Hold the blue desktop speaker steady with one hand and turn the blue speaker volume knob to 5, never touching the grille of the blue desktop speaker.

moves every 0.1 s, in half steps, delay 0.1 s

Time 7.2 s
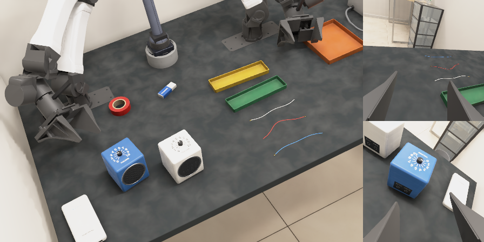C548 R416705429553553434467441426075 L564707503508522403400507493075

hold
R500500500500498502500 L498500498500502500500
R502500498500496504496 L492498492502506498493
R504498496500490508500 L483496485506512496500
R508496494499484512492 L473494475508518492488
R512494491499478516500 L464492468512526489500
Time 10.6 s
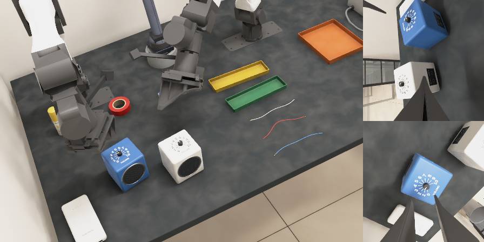C548 R434698416512599492598487488032 L454699441474557422504581559000

R508502496501482514500 L435508471489502488500
R506502496500486510500 L451504478492500492500
R504502496500490506500 L467502485494500496500
R502500496500494504500 L482502493
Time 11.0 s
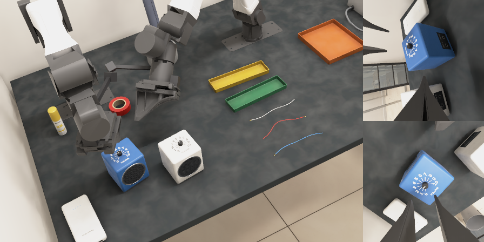C548 R435698415505600494600495500032 L442700436477553418510585552000

R502500498 L490502496
hold
L496500498500500498500
hold
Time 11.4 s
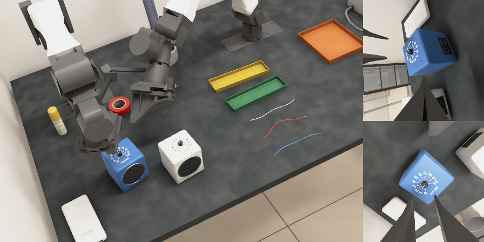C548 R436698415504600494600496501032 L441701436477553418510585552000

hold
hold
R500504500 L498504496
R502508500500500502497 L494506492
R502514500502500504500 L487510487498500498500
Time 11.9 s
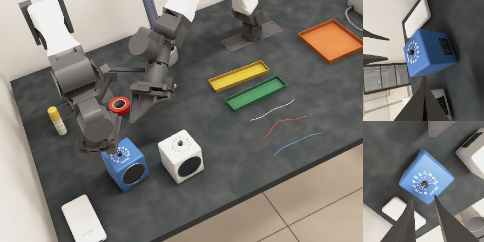C548 R436698415504600493600496501032 L441700435477553418510585552000

R502520502502500504500 L489512478496500498500
R502530504502500504500 L487514475
R502536504502500504500 L481514473496502500500
R502536504502500504500 L483514471
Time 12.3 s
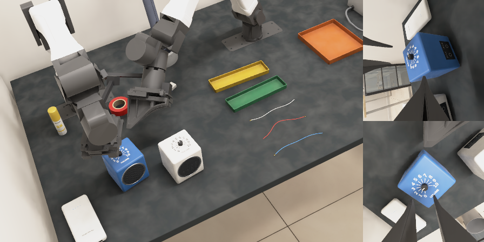C548 R436703415502600494600498501029 L438703431478552417511585551000

R504534502500500504496 L487514473496500500500
R504532500 L491514476
R502526500 L493512482
R500520500 L497510488498500500500
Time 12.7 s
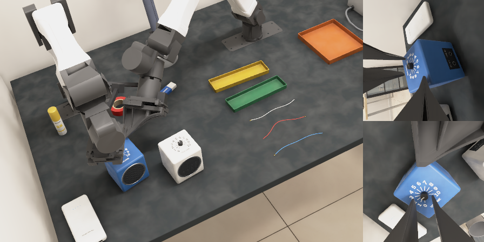C548 R437708415500600494600500501025 L436706427478550416511587549000

R500514500 L500506494
hold
R500504500500500502500 L502508498
hold
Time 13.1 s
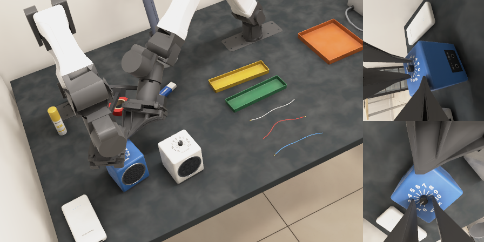C548 R437710415500600495600500501025 L436705426477549416511587548000

hold
L511544512512502489500
R500504500502500502496 L521578523519502481500
L525598531525502477500
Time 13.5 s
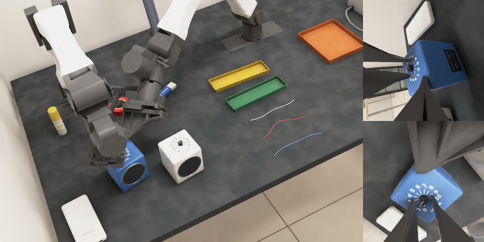C548 R437710415500600495600500501025 L436706426477550416511587548000

R502502500500500502492 L530618537531502471500
R502502500 L532622537533502470500
R500504500
hold
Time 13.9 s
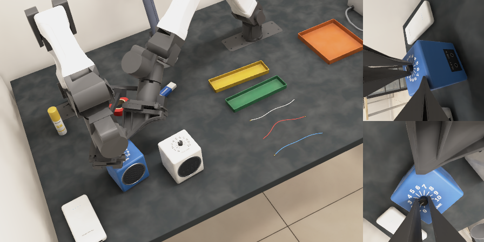C548 R437711415499600495600501501015 L435707426477551417512586549000

R500502502500500500500
R500502502500500500495
hold
R500502500500500500497
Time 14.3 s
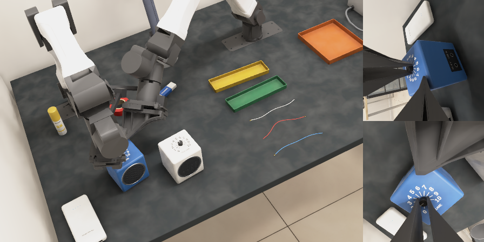C548 R437711415499600495600501501011 L435707426477551417512586549000

hold
R500500502500504500500
R500502500500518500500
R502502502500534498500
R502502502500554496500
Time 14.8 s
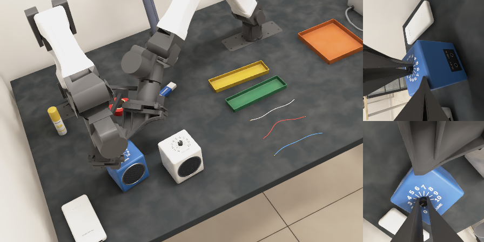C548 R437711415499600495599501489011 L435707426477551417512586549000

R500502502500568496500
R502502502500576496500
R502502502500584496500
R502504500500586494500
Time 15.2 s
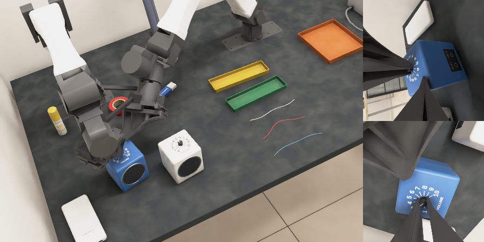C548 R437711415499600495581498442011 L435707426477551417512586549000

R502504500500584494500
R502504500500580496500
R502504500500576496500
R502506500500564496500
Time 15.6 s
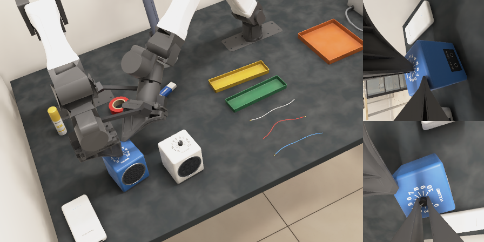C548 R437710416499600495534495406011 L435707426477551417512586549000

R500506498500550496500 L532616535529502473500
R498506498500530498500 L525590527523502479500
R500506500500512500500 L517562519515500485500
L515558517513500485500
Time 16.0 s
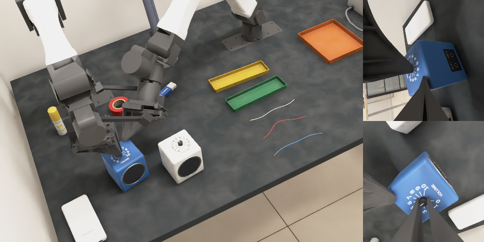C548 R437710416500600495516495401011 L435706426477550416512587549000

hold
hold
R500506498500502500511
L517558517
hold
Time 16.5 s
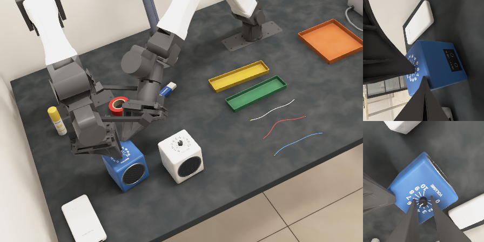C548 R437710415500600494516495401022 L436706426478550416512587549000

R498506502
R498506502500500502506 L515554517513502487500
R500502500 L510534510508500492500
R498500496 L506512506504500498500
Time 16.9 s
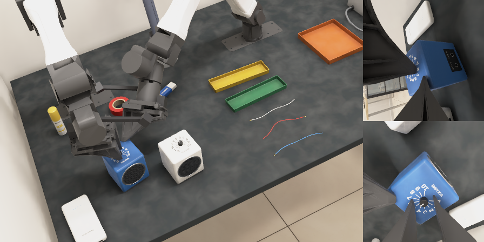C548 R437711416500600495516495401028 L436706426477550416511587548000

R498488498 L510486506502498500500
R500474498498500498500 L511462516500500500500
R496460498490502494500 L515446527
R492452500482500491510 L512440539498500500510
R488448505475500485500 L512446551498500502506
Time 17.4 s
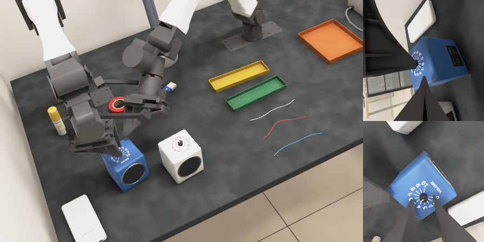C548 R437705416502600491516491402028 L438700429478550416512586549000

R484452507471500481530 L515458561498500502524
R480458511467500479500 L517468567500500500500
R478460509467500479515 L517472567502500498540
R480464509467500479500 L517476561502500498534
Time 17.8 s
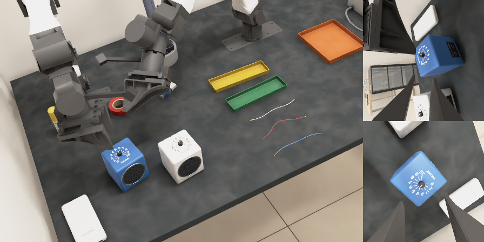C548 R433696417514595471513470406071 L440691441477549416511587548041

R484468507469500481500 L516482553500498500523
R488478507477500485500 L512490539
R492484502484500491500 L509494526500500500500
R496492500492500494500 L505494514
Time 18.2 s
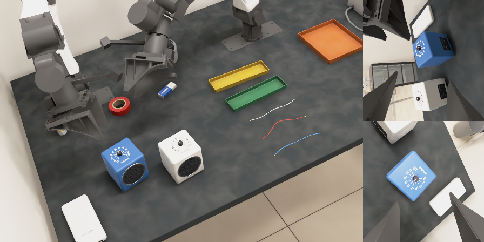C548 R430690419524586455509452413074 L442688450478549416511587548075

hold
R500498500
hold
hold
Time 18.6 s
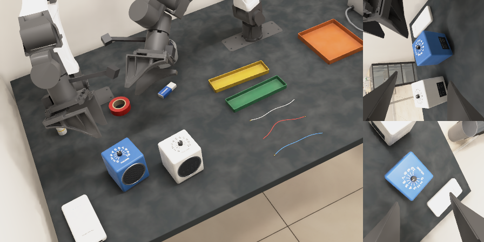C548 R430690419525585453508450414074 L443688451477549416511587548075

hold
hold
hold
hold
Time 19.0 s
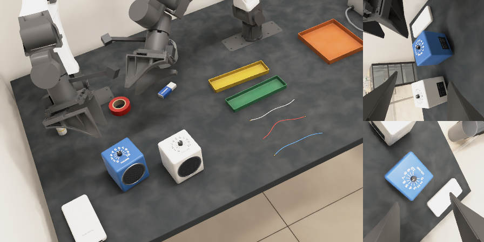C548 R430690419525585453508450414074 L443688451477549416511587548075

hold
hold
hold
hold
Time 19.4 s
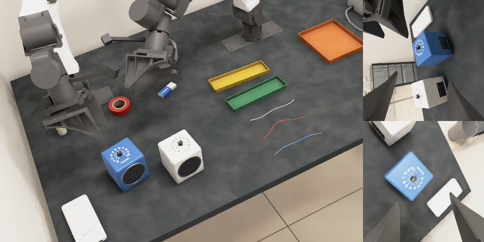C548 R430690419525585453508450414074 L443688451477549416511587548075

done
